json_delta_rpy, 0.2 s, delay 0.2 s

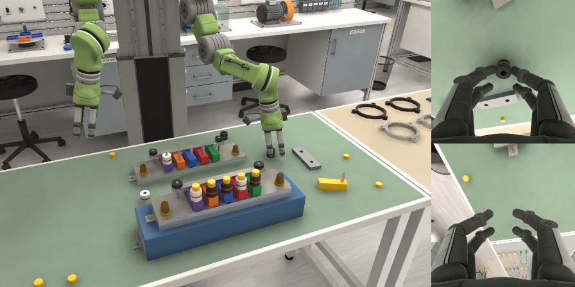R 468 -208 168, 1 -22 -98, 100 2 1, 33, tips 18 -24 147, 18 25 147, -18 25 147, -18 -25 147. L 452 373 28, 5 20 -98, -97 26 0, 23, tips 18 20 147, 18 -19 148, -18 -27 147, -18 27 147. Base. Camera 1433 -18 680, -84 16 -52, 19 98 0

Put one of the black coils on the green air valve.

{"left": {"position": {"x": 2.9, "y": -23.8, "z": 20.8}, "rotation": {"roll": 0.1, "pitch": -0.1, "yaw": 0.3}, "grip": 0.06}}
